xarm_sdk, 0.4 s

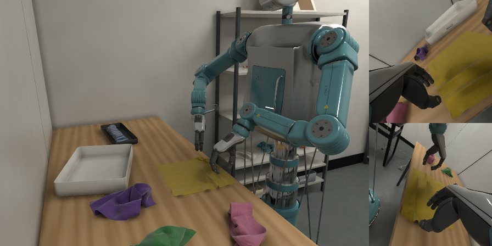R 338 -156 72, 0 -1 -100, 51 86 -1, 40, tips 15 20 124, 21 74 126, 4 75 125. L 358 80 72, 0 0 -100, -100 0 0, 37, tips 15 -22 124, 21 -73 125, 4 -75 125. Base. Camera 849 914 532, -36 -89 -29, -92 38 -2
right.set_servo_cartesian([337.8, -156.4, 72.4, -179.7, 0.1, 149.6])
right.set_gripper_position(353)
right.move_thumb(15.1, 19.6, 124.4)
right.move_index(21.1, 74.1, 125.5)
right.move_middle(4.2, 74.7, 124.9)
left.set_servo_cartesian([358.0, 80.3, 72.3, 180.0, -0.2, -90.1])
left.set_gripper_position(329)
left.move_thumb(15.3, -21.8, 124.1)
left.move_index(20.6, -73.0, 125.1)
left.move_middle(4.2, -75.0, 125.0)
base.move(0.0, 0.0, 0.0)

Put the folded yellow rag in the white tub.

right.set_servo_cartesian([347.6, -156.9, 72.4, -179.7, 0.1, 146.4])
right.set_gripper_position(355)
right.move_thumb(15.2, 18.9, 124.4)
right.move_index(21.1, 74.5, 126.0)
right.move_middle(4.2, 74.6, 125.0)
left.set_servo_cartesian([367.4, 79.5, 72.2, 179.9, -0.2, -90.0])
left.set_gripper_position(349)
left.move_thumb(15.4, -19.6, 124.1)
left.move_index(20.6, -73.7, 125.2)
left.move_middle(4.1, -75.3, 125.1)
base.move(0.0, -0.2, 0.0)
